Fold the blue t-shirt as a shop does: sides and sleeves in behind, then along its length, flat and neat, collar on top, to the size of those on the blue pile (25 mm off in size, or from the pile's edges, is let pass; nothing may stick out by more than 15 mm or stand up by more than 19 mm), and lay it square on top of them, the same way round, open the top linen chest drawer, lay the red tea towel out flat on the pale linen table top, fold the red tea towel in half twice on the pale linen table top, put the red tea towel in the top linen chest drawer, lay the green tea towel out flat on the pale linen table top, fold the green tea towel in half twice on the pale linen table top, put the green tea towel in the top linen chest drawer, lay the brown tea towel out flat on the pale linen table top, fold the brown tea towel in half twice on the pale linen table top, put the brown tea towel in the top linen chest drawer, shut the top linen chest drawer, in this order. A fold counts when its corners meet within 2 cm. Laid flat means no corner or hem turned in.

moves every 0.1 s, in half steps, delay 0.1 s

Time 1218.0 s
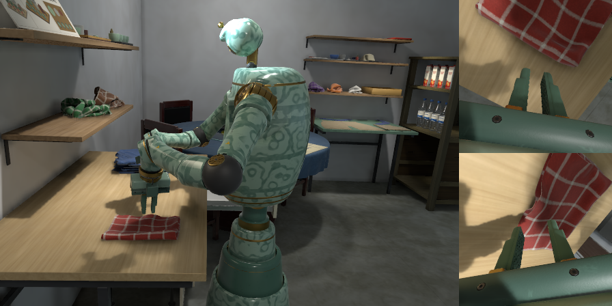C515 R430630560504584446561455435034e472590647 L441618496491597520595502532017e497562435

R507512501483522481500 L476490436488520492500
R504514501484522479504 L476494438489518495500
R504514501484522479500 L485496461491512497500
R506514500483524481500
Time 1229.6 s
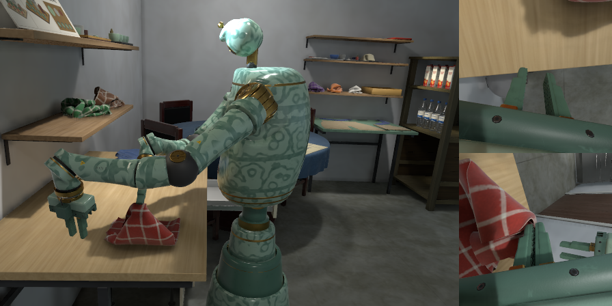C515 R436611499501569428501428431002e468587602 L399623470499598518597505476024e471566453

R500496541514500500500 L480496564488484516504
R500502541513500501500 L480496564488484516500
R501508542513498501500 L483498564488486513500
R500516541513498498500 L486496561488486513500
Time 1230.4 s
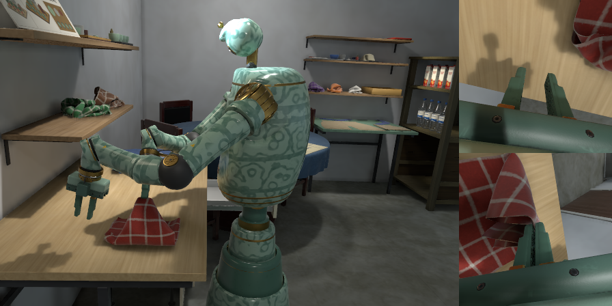C515 R435616516501581442502442419002e465588612 L393622496479598499598521495028e467571462

R500530535511500500500 L500500555501496499500
R499528533510500501500 L500500552503496500500
R499526530508500500500 L500498552503496500500
R499524530508500500500 L501498551500496500500
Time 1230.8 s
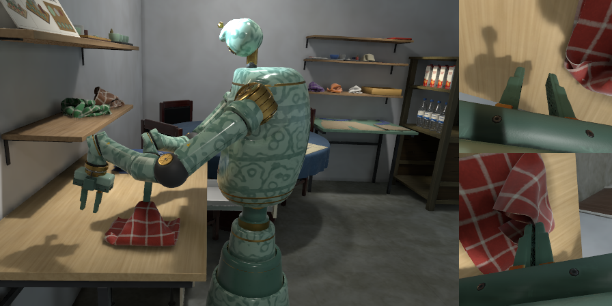C515 R435622523501585448502448415002e465589617 L393623508479598500598521498031e463572469

R501524528507500501500 L501498551500496500500
R501524525506500500500 L503500549500496500500
R501522523506500500500 L502498541501496501500
R500514514 L501498525
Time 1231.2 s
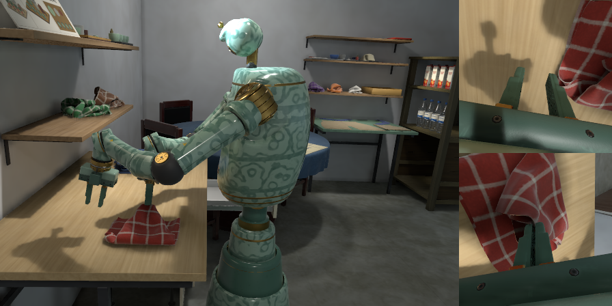C515 R435627529501588452502452412002e466590620 L393622519479598499598521501031e460573475

hold
hold
hold
hold
R500486500511500500500 L504494490
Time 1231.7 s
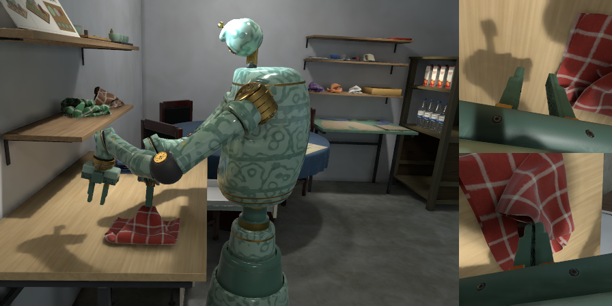C515 R435629530501588453502453412002e467590620 L393622521479598500598521502031e460573475

R501472499523500499500 L505490480
R503464497527500501500 L505488474e508500486
R503464497527500501500 L505488477
R503464500528500499500 L507488479
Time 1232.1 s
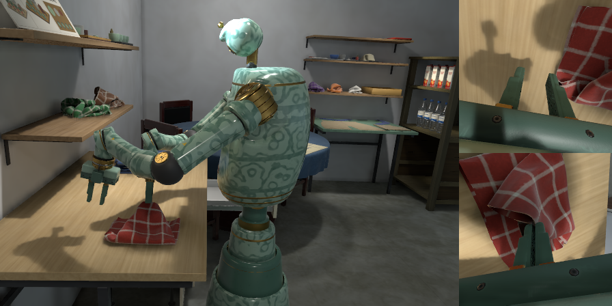C515 R435623530500594466502466406002e460583614 L394620517479598500598521502031e462573472

R503466500528500499500 L505488477
R501464499528500499500 L504486476
R501464499527500501500 L504486476
R501464499527500501500e483456454 L505488477
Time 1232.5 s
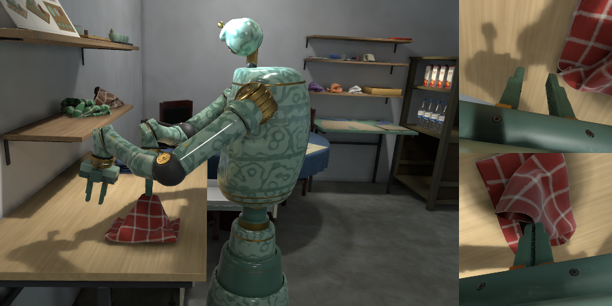C515 R435616530500599486502486401002e455573605 L394618512479598500598521502031e463571468

R501466499525500499500 L507488479
R501478499517500500500 L504492487
hold
hold
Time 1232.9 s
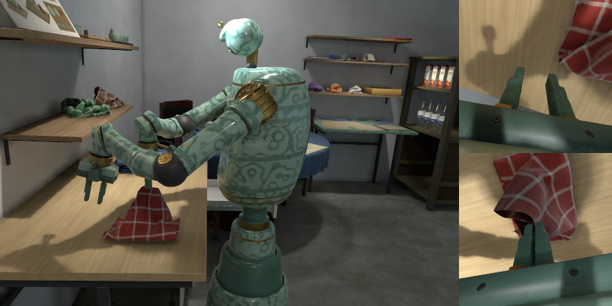C515 R435610530500600501502501400002e453567598 L395616508479598500598521502031e464571466

hold
hold
B500503500
B500510500
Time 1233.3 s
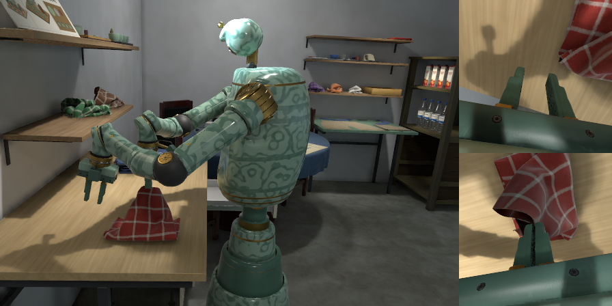C515 R435610530500600500502500400002e453567598 L395616508479598500598521502031e464571465

B500519500
B500528500
B500536500
B500543501
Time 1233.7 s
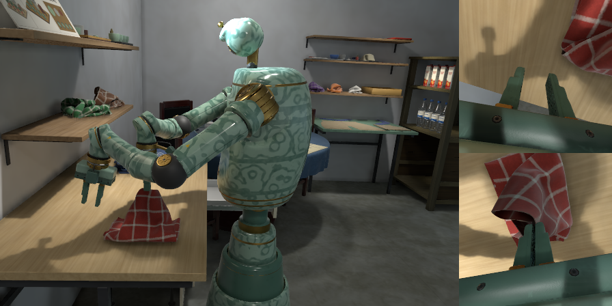C515 R435610520500600500502500400002e453567587 L395616499479598500598521502031e464571454

B499548501
B499551500
B500551500
B500549500
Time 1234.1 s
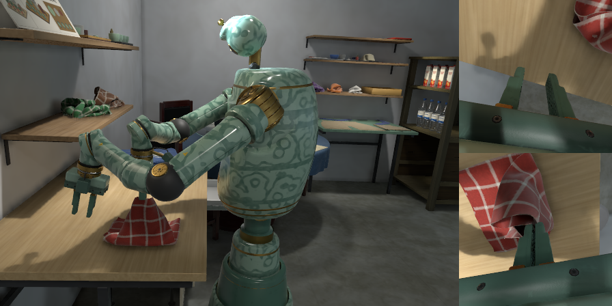C515 R436610500500600500502500400002e454567566 L396616478479598500598521502031e465571433

B500544501
B500539501
L501498501 B500531500
B500522500
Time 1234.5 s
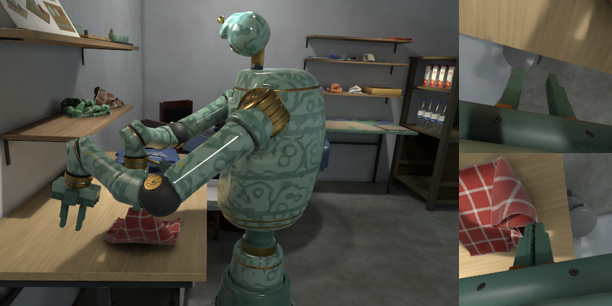C515 R436610481500600501502501400002e454567549 L397616460479598500598521502031e466571417

B500512500
hold
hold
hold
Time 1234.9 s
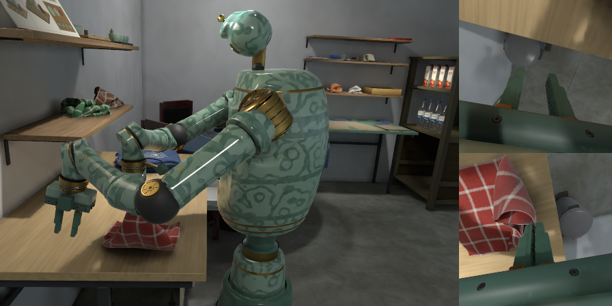C515 R436610477500600500502500400002e454567546 L397616456479598500598521502031e466571414

hold
hold
R501498501
hold
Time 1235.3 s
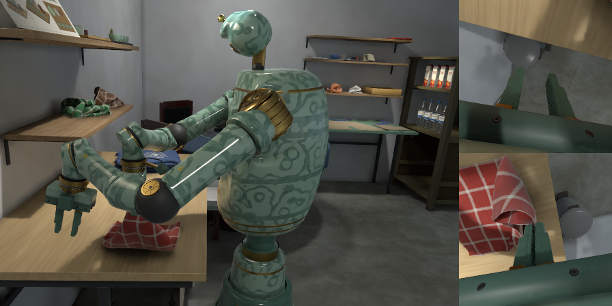C515 R436610477500600500502500400002e454567546 L397616456479598500598521502031e466571414

hold
hold
hold
R501514487497500500500 L503498489
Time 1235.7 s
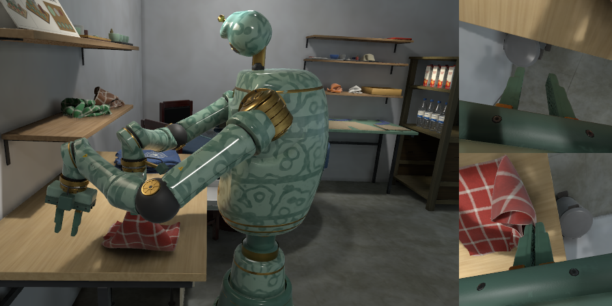C515 R436610478500600500502500400002e454567547 L397616456479598500598521502031e466571414

R499528475492500500500 L506498476
R499534469490500502500 L508500472
R499534469490500502500 L506500470
R501534470489500500500 L506498470
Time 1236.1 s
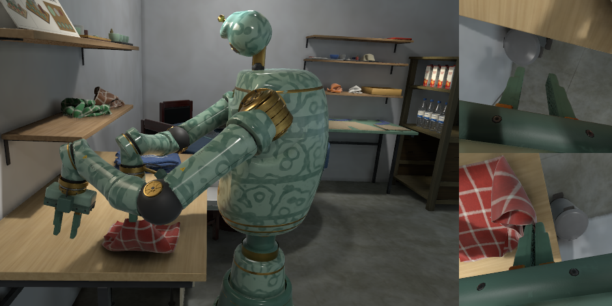C515 R436616473500600495502495400002e458571543 L398616451479598500598521502031e468570410

R501534473489500500500 L506498470
R501532473489500500500 L508500472
R501532476487500502500 L508500474
R501532476487500502500 L504500484
